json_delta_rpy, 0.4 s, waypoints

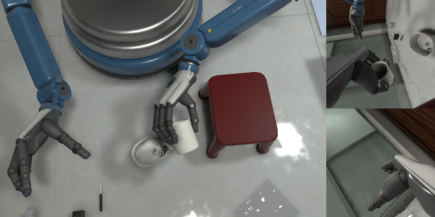R 726 -201 411, 82 57 8, 49 -76 43, 136, tips 21 -16 175, 30 148 177, 6 149 178, -18 150 173, -40 147 146. L 627 145 274, 84 24 -48, -34 93 -13, 69, tips 22 -22 177, 30 -113 178, 6 -112 178, -18 -106 173, -39 -108 155. Camera 839 87 1155, -32 1 -95, 9 100 -2

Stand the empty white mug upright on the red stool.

{"right": {"position": {"x": 0.0, "y": 0.0, "z": -0.1}, "thumb": {"thumb_x": -0.1, "thumb_y": 0.0, "thumb_z": 0.0}}, "left": {"position": {"x": -27.5, "y": 69.8, "z": 20.4}, "rotation": {"roll": -14.3, "pitch": 18.3, "yaw": 9.4}, "grip": 0.40, "thumb": {"thumb_x": 0.5, "thumb_y": -28.0, "thumb_z": -5.0}, "index": {"index_x": -1.1, "index_y": 19.7, "index_z": -2.9}, "middle": {"middle_x": -0.3, "middle_y": 9.2, "middle_z": -2.0}, "ring": {"ring_x": 0.0, "ring_y": 0.2, "ring_z": 0.0}, "little": {"little_x": 0.0, "little_y": 0.2, "little_z": 0.0}}}
